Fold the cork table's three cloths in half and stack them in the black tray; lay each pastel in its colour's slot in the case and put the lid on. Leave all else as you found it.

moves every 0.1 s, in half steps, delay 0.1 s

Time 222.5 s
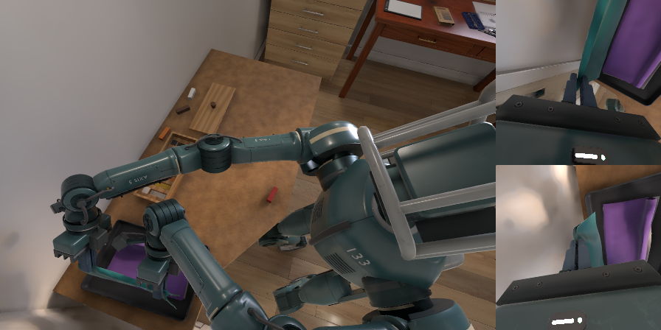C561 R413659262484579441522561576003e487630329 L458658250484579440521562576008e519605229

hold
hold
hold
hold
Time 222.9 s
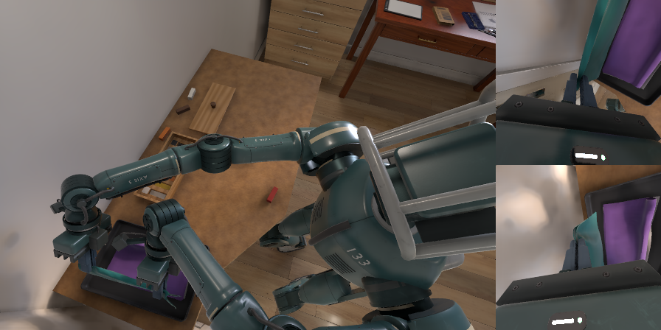C561 R413659262484579441522561576003e487630329 L458658250484579440521562576008e519605229

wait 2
R499504494 L497504495
R495510489498500500500 L495510487
R494514483496498501500 L494518483
R494518483495498503500 L492522483
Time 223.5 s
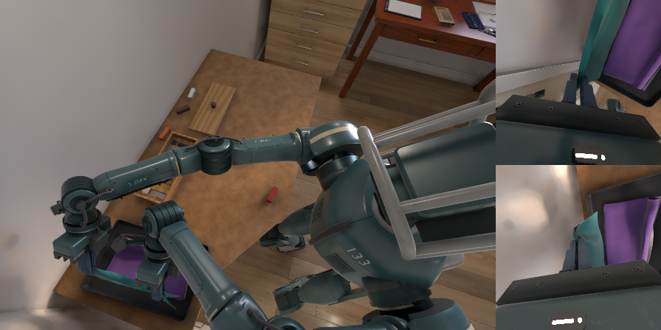C561 R412660261484579440522562576003e488630325 L458659248484579440521562576008e519606227

R494520485495500503500 L492524485498500500500
R493522489494500501500 L493524487
R496522493494498501500 L494524493
R500522498494498501500 L498524499
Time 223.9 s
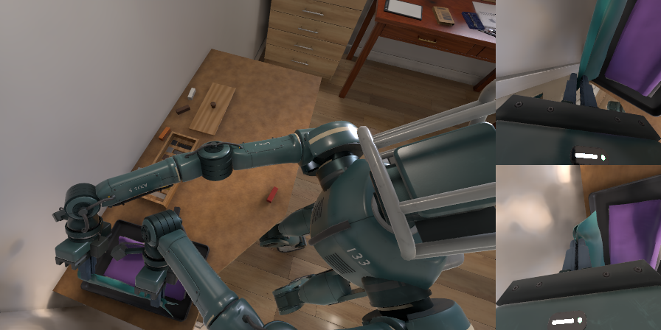C561 R411665258483576437520565573003e488633324 L456665245484578440521563575008e518609226

R502520510 L503522512
R505522519500500500500 L505520521
R506520525504500499500 L506520525502500500500
R508520525504500499500 L507520527
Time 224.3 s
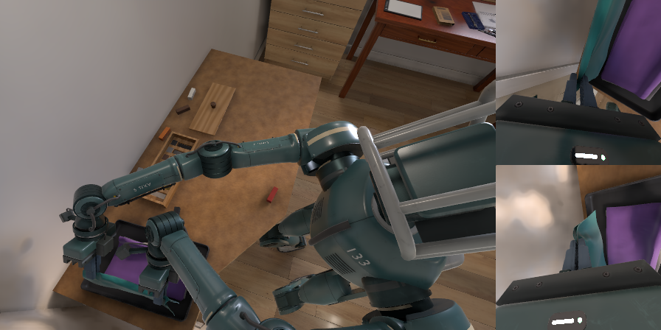C561 R412670261483575436519566572003e487638331 L457670248484578440521562575008e517612229

R508520523504500499500 L508520525504498499500
R506520525504500499500 L508520525
R506520523504500499500 L506520523504500499500
R505520521506500499500 L506520523
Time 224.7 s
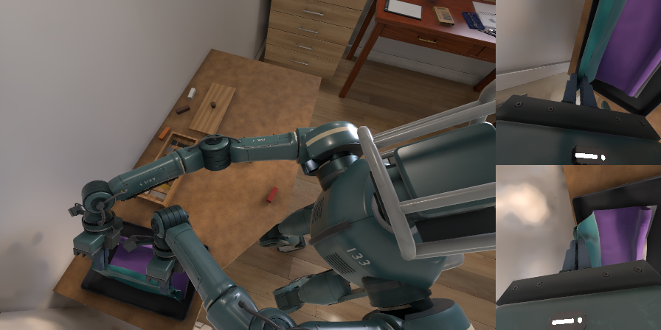C561 R413674266483577438520564575003e487641338 L458674253485580441520561577008e516614232

R507520521506500499500 L506522523504500499500
R507520521503500497500 L506522525
R506520523503500497500 L506522523504500499500
R506518523506500499500 L506522523
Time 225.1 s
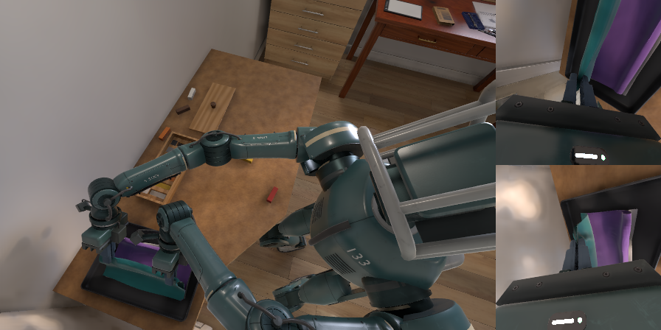C561 R414678271485579441521561577003e487643342 L459679259485581443521559578008e516617235

R506518523 L508522523504500499500
R508518525504498499500 L508520525504500499500
R508518525 L506520525504502499500
R506516525502500500500 L506522525504502499500
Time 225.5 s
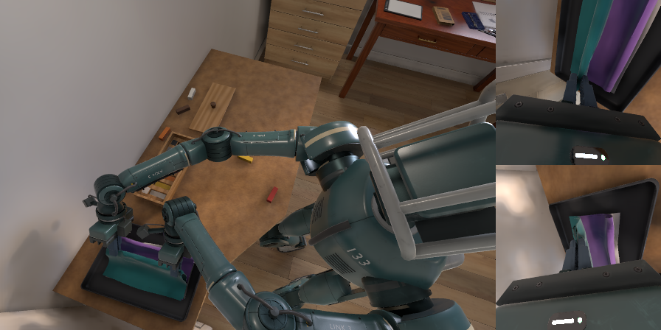C561 R416682276485582444521558579003e487645347 L461683264486583446521556580008e515620238

R506518525504500499500 L506522525504500499500
R506520523 L506520525504500499500
R507522521502500500500 L505520521506500499500
R506522517502500500500 L504520517506500499500
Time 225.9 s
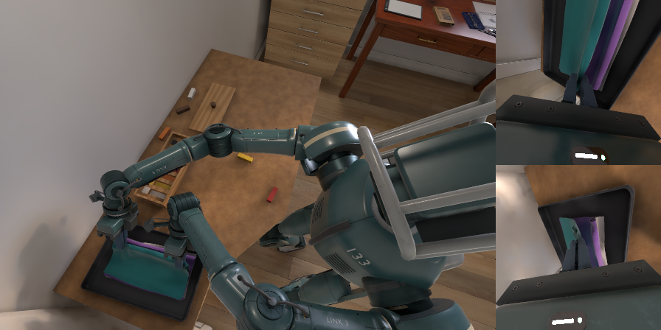C561 R417687281486583446521556580003e488647352 L462688269486584448522554581008e515623241

R503522514502500500500 L503520514506500499500
R503522512502500500500 L503518512506500499500
R502518508502500500500 L502512508506500499500
R501514506 L501508506
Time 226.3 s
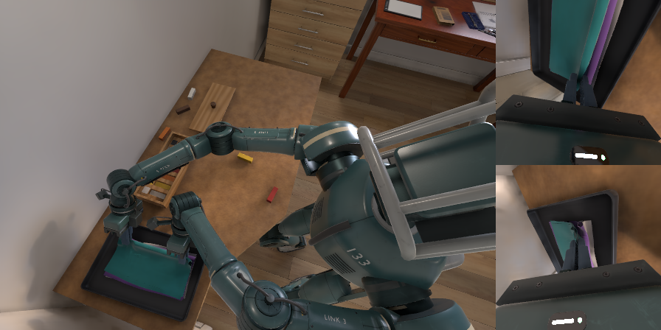C561 R418691284486584447521555581003e489649354 L463692272488587452523550584008e515626242

hold
L500502500
hold
hold
R500500498500500500512 L500500498500500500510
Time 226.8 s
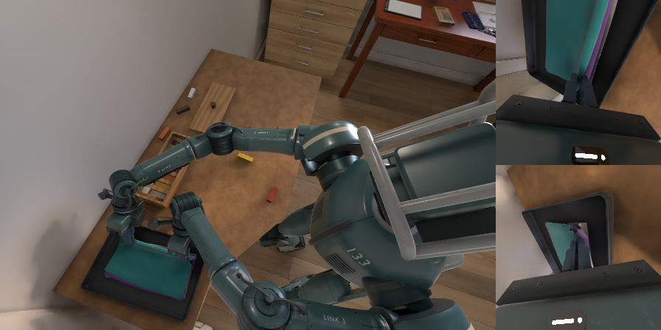C561 R418693285486584447521555581003e489650354 L463693273488587453523549584008e515626242

R500498498500500500522 L500498498500500500516
R499498496 L500498498
L500498498
hold
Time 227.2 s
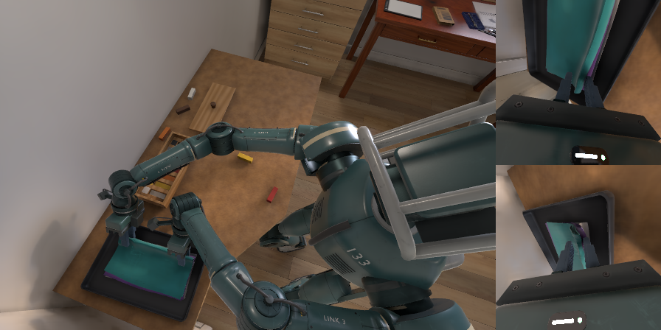C561 R418692284486584447521555581025e489650354 L463693272488587453523549584024e515626241

hold
hold
R501496504502500500500 L501496504502500500500
R505494511503500497500 L502492510506500499500
R507490519505500497500 L506490517508500498500
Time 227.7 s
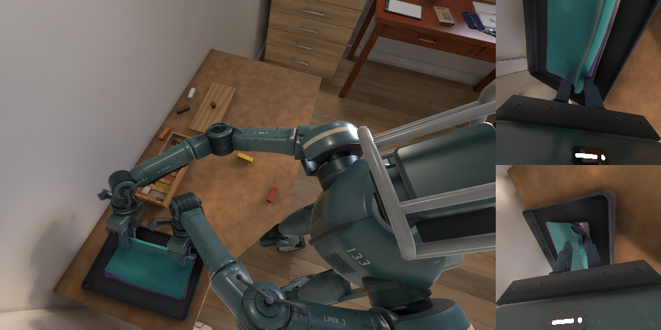C561 R418692285486584448521554582025e489649354 L463692273488588454523548585024e515625241

R505486521506500499500 L507486521510500498500
R503482522508500498500 L507482521510500498500
R505480519510500498500 L504480517512500497500
R503480514510500498500 L503478514512500497500
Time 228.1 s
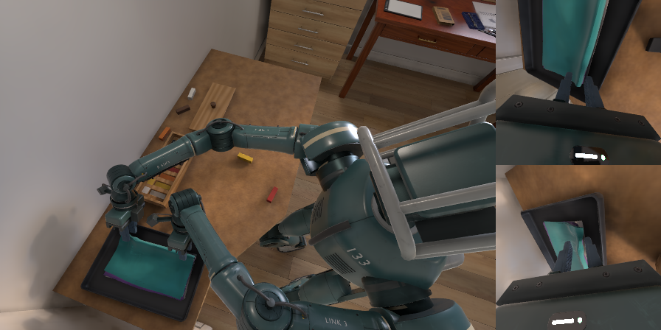C561 R419689289488587452522549584025e489646356 L465689277489591460524541588024e515623240

R502478508512500497500 L502476508512500497500
R501476504515500494500 L501476504512500497500
R500474502516500496500 L500476500512500497500
R500474502516500496500 L500474500512500497500
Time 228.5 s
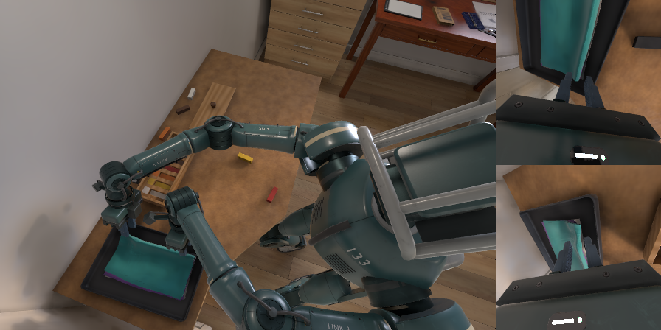C561 R420684291490592461524540589025e488641353 L465683279491595469524532591024e515620236

R500472500517500496500 L500472502512500497500
R500472498516500496500 L500474498512500497500
R499476496514500497500 L500478498510500498500
R497482497512500497500 L500482498508500498500
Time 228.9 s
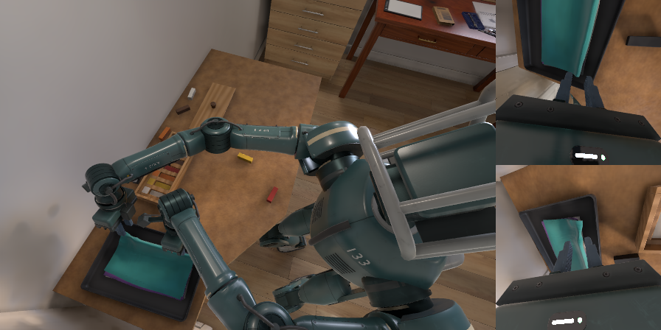C561 R420678291493596472525529593025e486635345 L465678279493597477525524594024e515618232

R499486496508500498500 L500486498505500497500
R500492498
L500498500
hold
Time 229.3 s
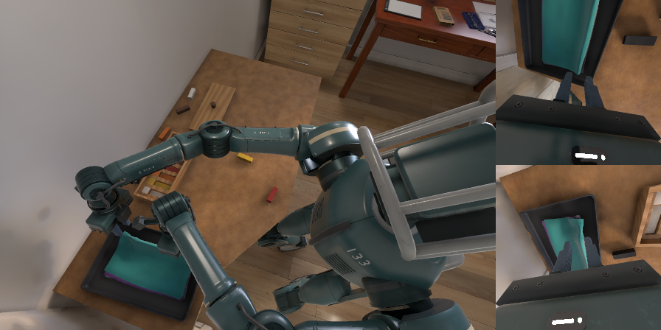C561 R420675290494597477525524594025e486633342 L465675278495598480525520595024e515617231

R500500500
hold
B498497501
B493491503
B489484506
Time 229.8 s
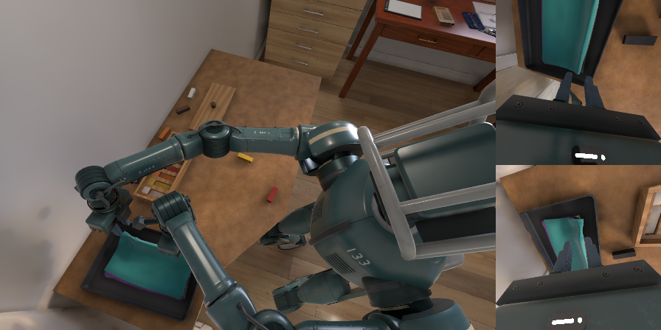C561 R420675291494597477525524594025e487633343 L465675279495598480525520595024e516617233

B485477508
B481473510
B478469511
B477467512
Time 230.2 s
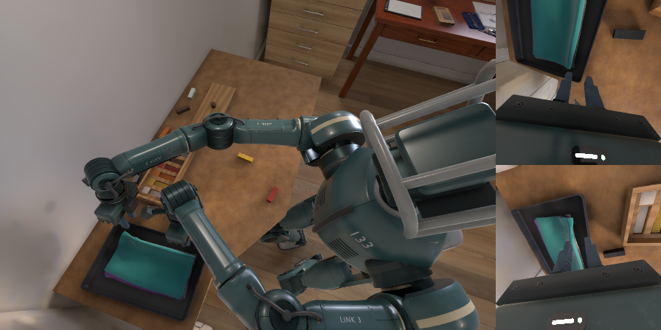C561 R423675297495597477523524594025e489633350 L469675286495598480523520595024e521617240

B477466512
B477466512
B478468512
B480471511
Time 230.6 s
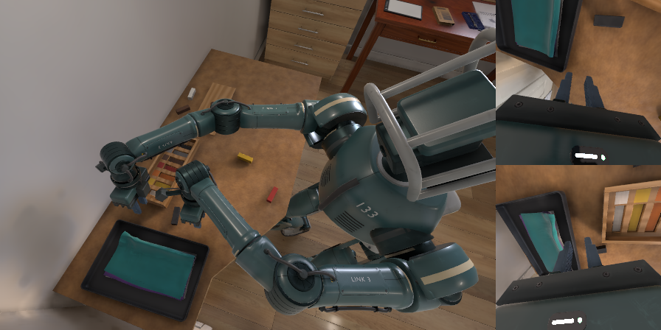C561 R430675309496597476519524595025e494633367 L476675300496598480519520596024e531617258

B483475509
B486481507
B490487505
B495493502
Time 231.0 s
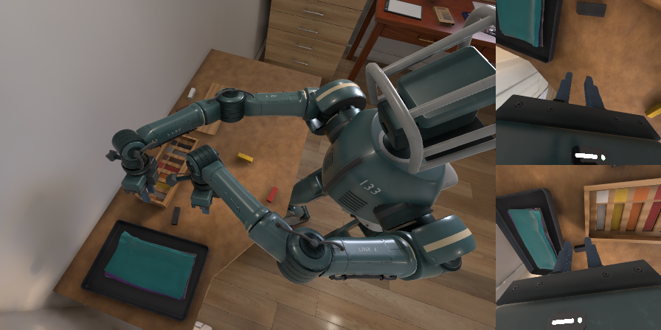C561 R434675317496597476516524596025e496633375 L481675309497598480516521596024e536617267

hold
hold
hold
hold
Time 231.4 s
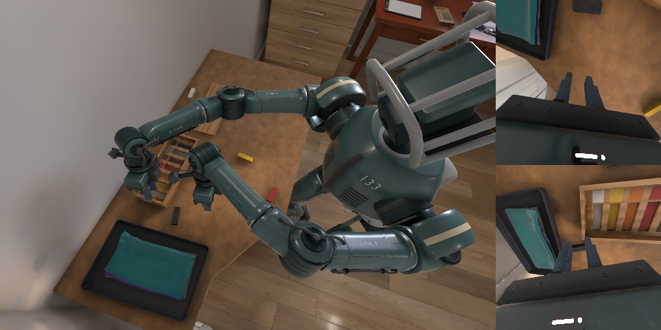C561 R435675318496597476516524596025e496633375 L481675310497598480516520597024e536617268

hold
R509500502502506500500 L510496489
R522500505501512498500 L519492477502498500500
R535500508503518497500 L530486464504494501500
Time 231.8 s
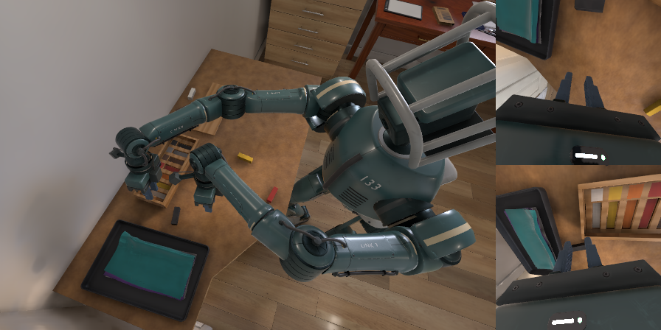C561 R437675318496597477520523595025e496634378 L483674307497598480516520597024e536616264

R543502508505522497503 L539484456506494501500
R552502510507526494500 L545480448506494499500
R556502511507530494500 L548478445506492499500
R559502513507532494500 L548480445508492498500
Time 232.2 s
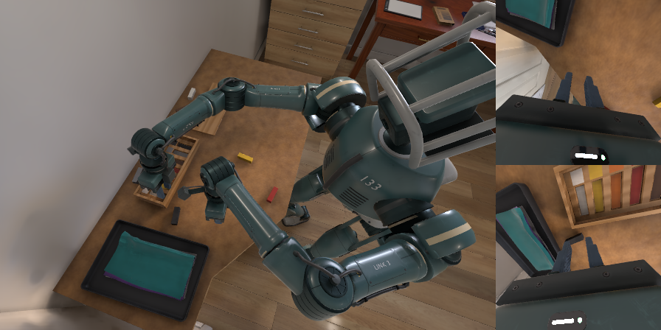C561 R448675320495598483539518590028e497635388 L493670297497599485511516598024e542612247

R559502513507532494503 L548482445508492498500
R558502511507532494500 L547482446506494499500
R558502511507532494500 L545482448506494499500
R558502511507532494500 L544484450508492498500
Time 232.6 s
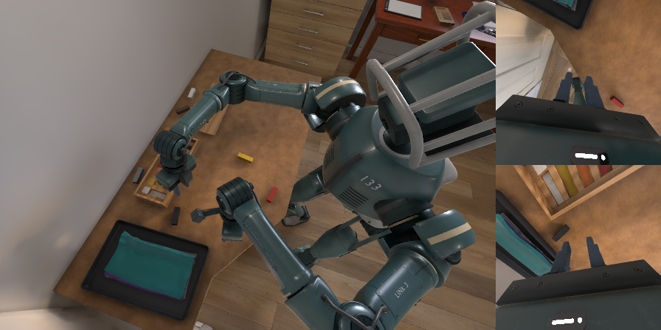C561 R461676323495599489561512579031e498635395 L503666285498599490506510599024e550611231

R560502510507530494503 L540484453508492498500
R560502508507530494500 L539486458506492499500e544492452
R560502508507532494500 L540488460506492499500
R560502508507532494500 L536488461506492499500
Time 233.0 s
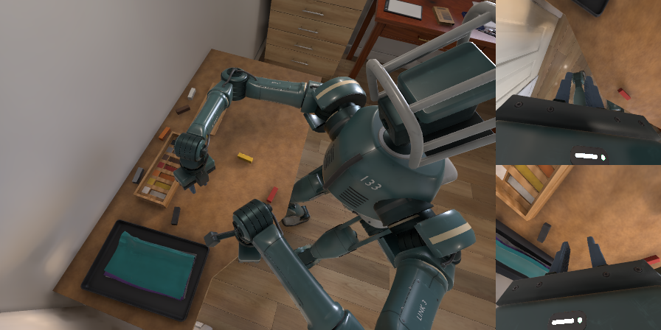C561 R474676325496600495578506562034e498635398 L512663275499600495499505600024e560610219

R560504508507532494503 L534490463506494499500
R559504506505532495500 L533492467506494499500
R559504506505532495500 L531494468504494499500
R559504504503532497500 L529494468502494500500
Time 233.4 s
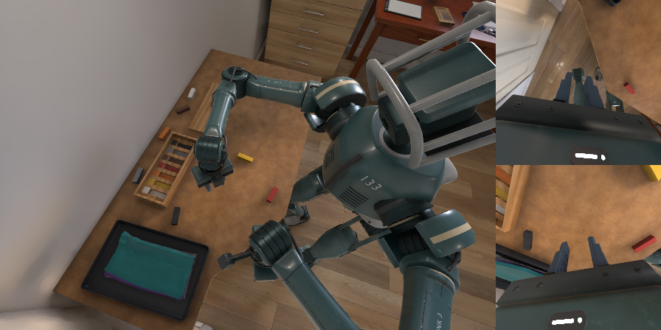C561 R487677327500600500591501542037e499636400 L519661267500600500494500600024e569611211

R559506504500532500500 L528496471
R557508505500532500500 L528496473500496500500
R556510503500532498500 L526496473
R558512502500532498500 L526496471500496500500
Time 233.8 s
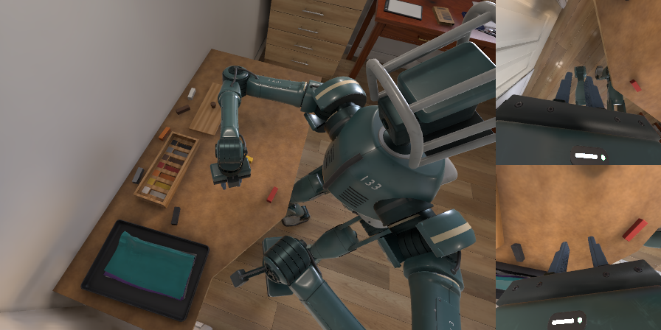C561 R500679328500600500598500519037e499637402 L526660261500600500491500600024e577613206

R560512502500534500500 L524496474500496498500
R560514502500534500500 L523496476500496498500e532498486
R558516502500532500500 L523498476
R558518502502532500500 L523498478500496500500
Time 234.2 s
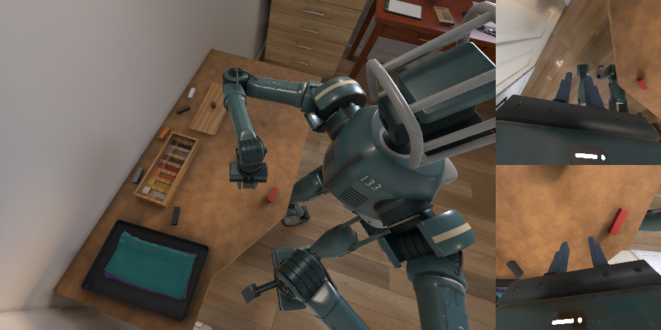C561 R513682328499600500600501494037e499639401 L531659255500600500489500599024e584613203

R558518500501532498500e497502486 L522496480
R558518500500532498500 L518496481500496500500
R558518500500532500500 L517498484
R554518501500530500500 L515500486500498500500
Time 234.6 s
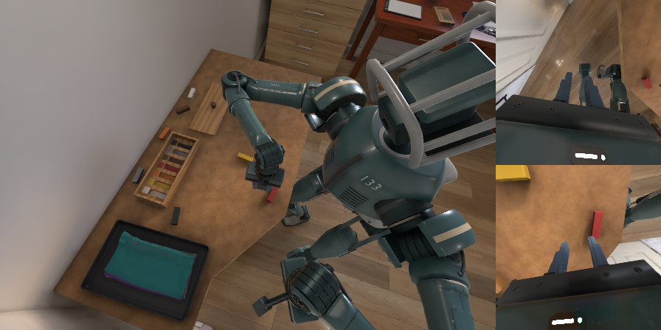C561 R526686328500600500595500470037e498640398 L535659251500600500486500599024e590614200

R548516501500526500500 L514500488500496500500
R537514499500522500500 L509500494
R527510500500516500500 L505500495
R515504501 L503500497
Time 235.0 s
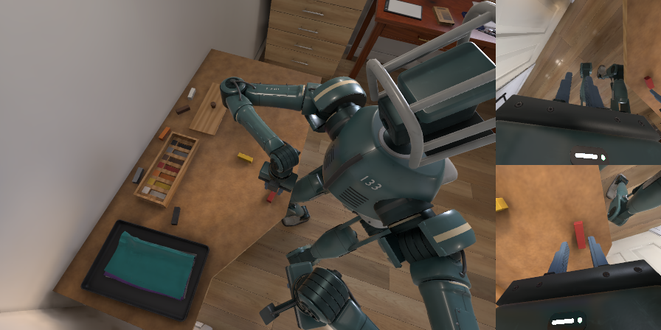C561 R534689328500600500589500454037e498642393 L537659249500600500484500599024e593615199

hold
hold
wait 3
R498500499
hold
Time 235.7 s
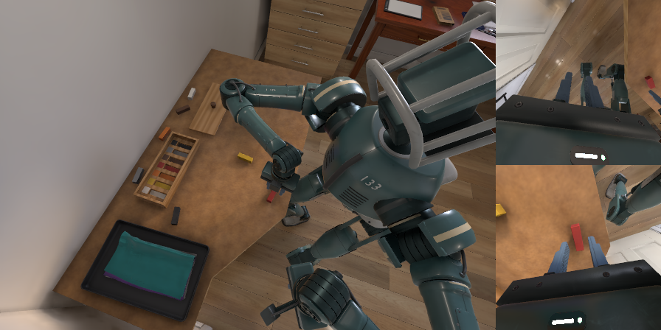C561 R535689328500600500589500454037e498642393 L538659249500600500484500599024e593615199

R500500498
hold
hold
R500506498500502500500
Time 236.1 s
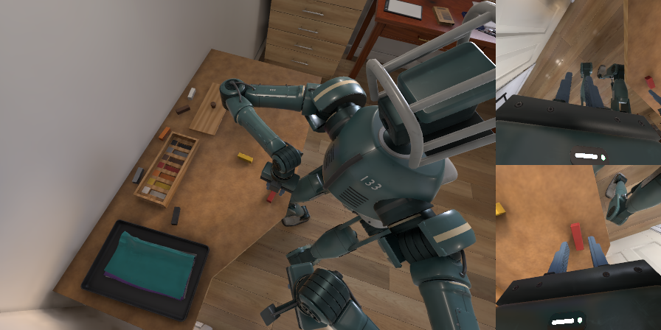C561 R535689328500600500589500454037e498642393 L538659249500600500484500599024e593615199

R501514496500504500500
R501522496500504498500
R501526496500506498500
R499528496
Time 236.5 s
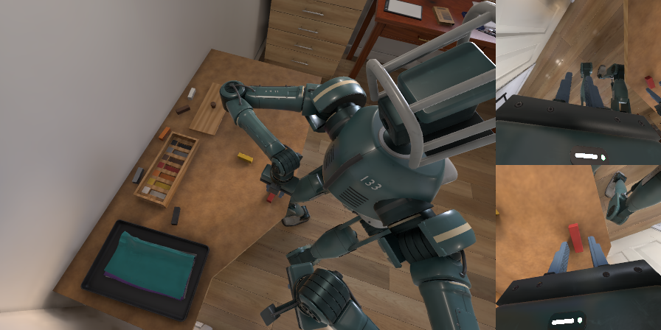C561 R535693327500600500587500451037e498644393 L538659249500600500484500599024e593615199

R500528498
R500524500
R500516500
R500508500
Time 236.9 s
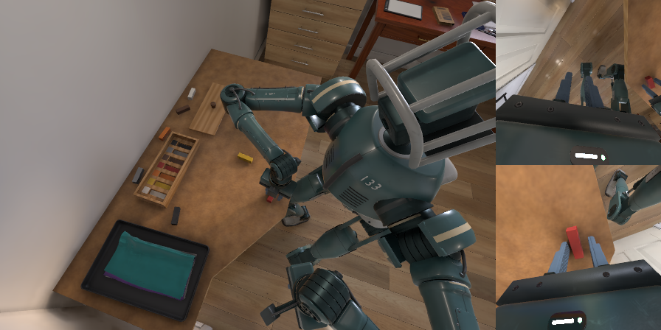C561 R535699327501600500587499450037e498648393 L538659249500600500484500599024e593615199

hold
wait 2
R500500502500500500497
hold
R500500500
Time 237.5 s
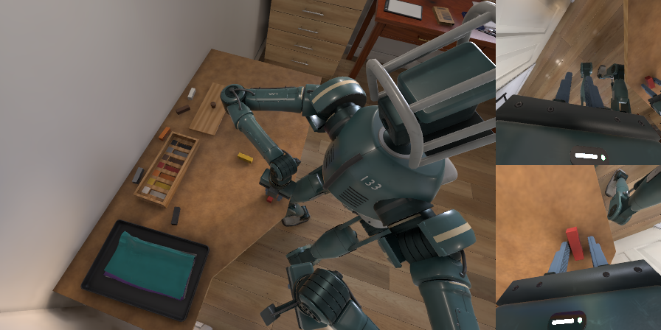C561 R535699327500600500587499450034e499648393 L538659249500600500484500599024e593615199

R500500500500500500497
hold
R500500500500500500497
hold
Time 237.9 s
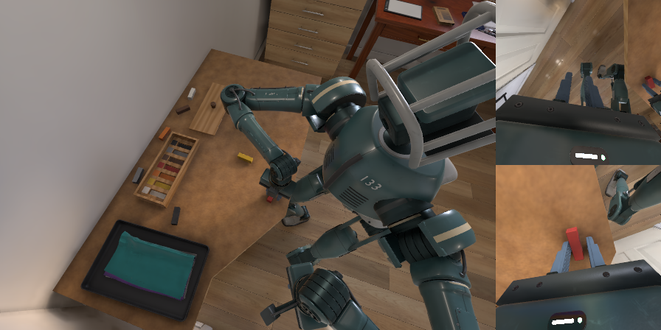C561 R535699327500600500587499450028e499648393 L538659249500600500484500599024e593615199

R500500500500500500497
hold
R500500500500500500497
hold
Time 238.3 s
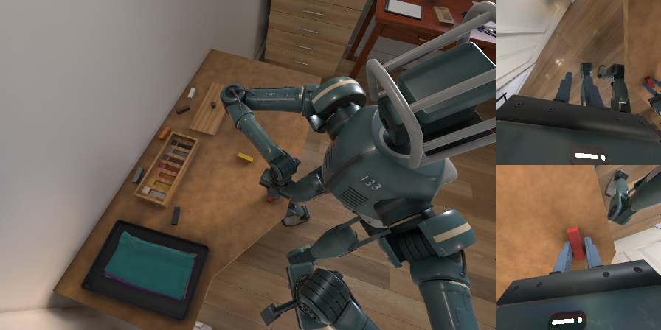C561 R535699327500600500587499450022e499648393 L538659249500600500484500599024e593615199

R500500500500500500497
hold
R500500500500500500497
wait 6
R500484500
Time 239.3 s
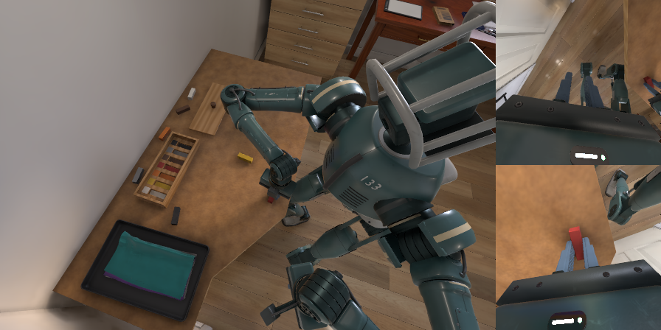C561 R535699327500600500587499450017e499648393 L538659249500600500484500599024e593615199

R498466500
R494460501500494500500
R488462503500488500500
R479466505500478500500
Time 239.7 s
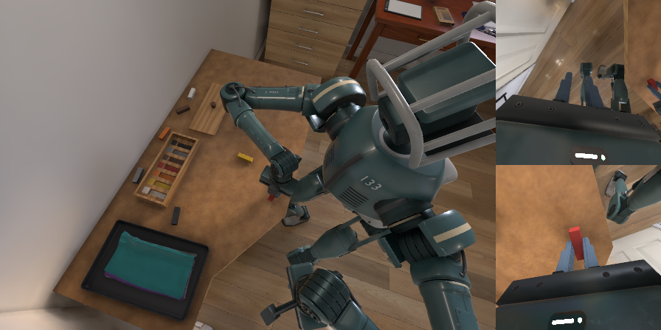C561 R534692327500600500588499453017e498644394 L538659249500600500484500599024e593615199

R471472507500470500500
R459476510500466500500
R449478512500466500500
R442480514500466500500
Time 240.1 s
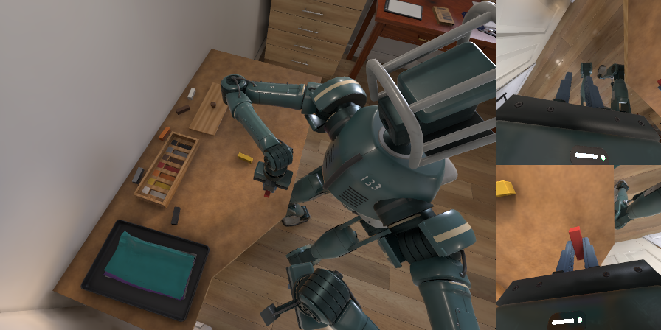C561 R528687329500600500596500471017e498641398 L538659249500600500484500599024e593615199

R438484515500466500500
R432486516500466502500
R428488517500466502500
R426490518500466500500
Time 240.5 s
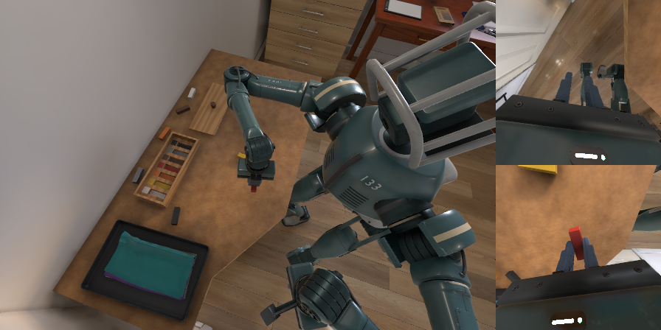C561 R512682333500600500600500499017e501638407 L538659249500600500484500599024e593615199

R426492518500466500500
R428494517500464500500
R430496517500464500500
R432498516500466502500
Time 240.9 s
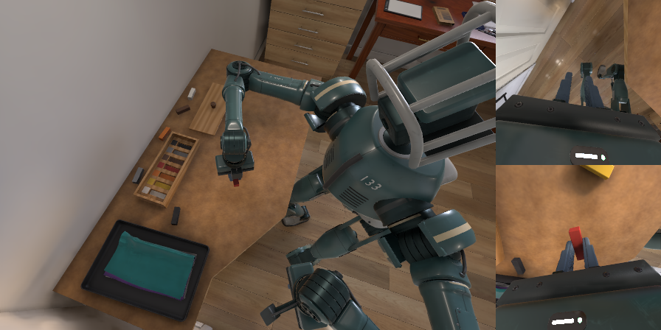C561 R496681337501600500597499526017e502638411 L538659249500600500484500599024e593615199

R434500516500466502500
R434500516500464500500e501492504
R432500518500464500500
R430500519500466500500
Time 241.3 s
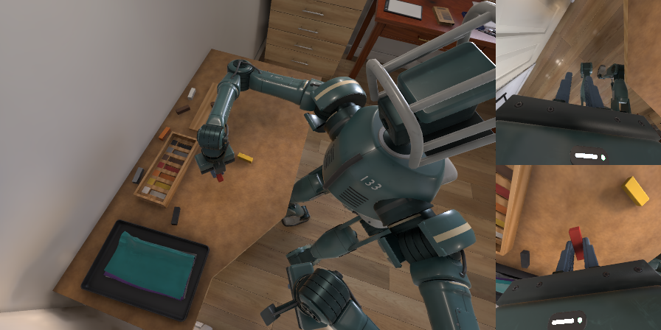C561 R481681340500600500587499550017e502637411 L538659249500600500484500599024e593615199

R428502517500466500500
R426502518500466502500
R428502517499466502500
R432502516498464500500
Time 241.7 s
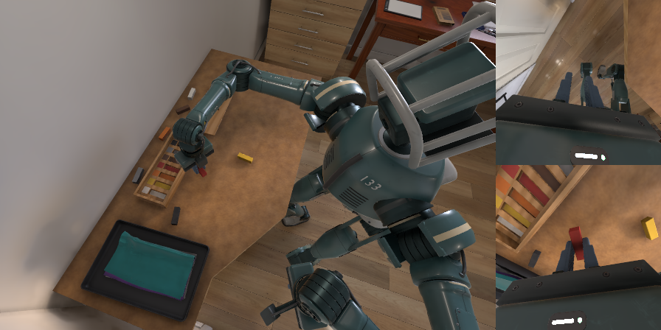C561 R465681344500600501571499570017e501637408 L538659249500600500484500599024e593615199

R432504518500464500500
R436504517500466502500
R440504517500466502500
R446504515500464500500
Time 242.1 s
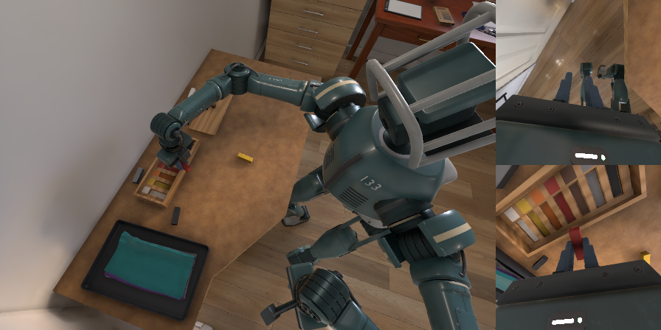C561 R451682348500600500550500586017e500636403 L538659249500600500484500599024e593615199

R454510513500468500500
R465530510500480502500
R477550508
R489548505
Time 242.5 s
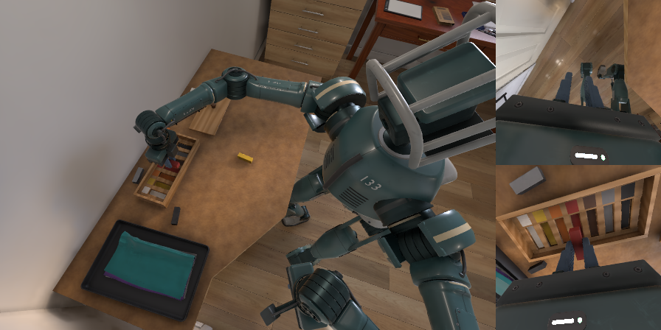C561 R441687351500600500533500594017e499638399 L538659249500600500484500599024e593615199

R497536503
R500518500
R500506500
hold
